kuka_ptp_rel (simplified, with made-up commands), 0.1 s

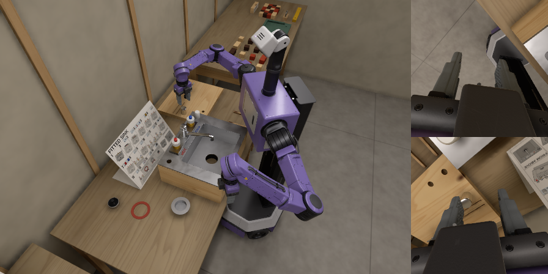R joints 79 72 110 121 49 125 66, 427 -289 260, 0 0 -100, 88 48 0, 53. L joints 153 101 53 128 -14 -157 100, 340 399 327, 0 0 -100, 0 -100 0, 51. Torso joints 763. Base. Camera 540 917 1323, -13 -64 -76, -98 20 0

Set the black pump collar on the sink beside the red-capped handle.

R: PTP_REL {A1 -0.34, A2 3.25, A3 -1.48, A4 -0.34, A5 0.84, A6 -2.74, A7 -10.92}
